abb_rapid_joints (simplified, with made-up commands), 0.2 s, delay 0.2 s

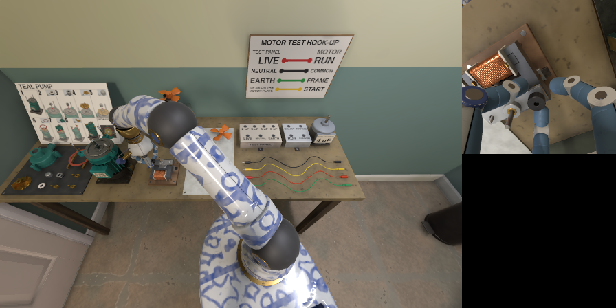R joints -29 50 2 72 -2 58 22, 555 293 893, 0 0 -100, 99 17 0, 31, tips 0 -22 147, 19 11 147, -20 16 148. Torso joints 534. Camera 10 126 1549, 56 -21 -80, -36 -93 0
MoveAbsJ [-29.1,49.6,2.4,72.3,-2.1,58.1,21.9], v10, fine, tool0;
g_MoveTo 30.5;
Set_thumb [0.0,-22.0,146.8];
Set_index [19.2,11.1,146.9];
Set_middle [-20.4,15.6,148.0];
Set_torso [533.6];

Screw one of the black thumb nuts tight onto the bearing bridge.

MoveAbsJ [-26.3,49.7,5.4,72.0,-4.7,58.5,9.4], v60, fine, tool0;
g_MoveTo 14.7;
Set_thumb [0.0,-15.2,144.4];
Set_index [11.0,6.0,142.9];
Set_middle [-11.3,5.9,143.2];
